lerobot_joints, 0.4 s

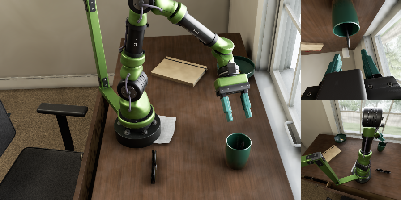R joints 45 5 19 129 -82 69 -76, 217 -288 186, -22 -72 -66, 95 -30 0, 49. Camera -398 -963 950, 34 71 -61, 88 -47 -7
{"j1.pos": 44.7, "j2.pos": 4.8, "j3.pos": 19.1, "j4.pos": 129.1, "j5.pos": -82.2, "j6.pos": 68.9, "j7.pos": -76.0, "grip.pos": 52}

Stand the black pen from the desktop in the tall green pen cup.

{"j1.pos": 43.5, "j2.pos": 1.1, "j3.pos": 19.8, "j4.pos": 127.0, "j5.pos": -78.9, "j6.pos": 73.0, "j7.pos": -82.5, "grip.pos": 53}
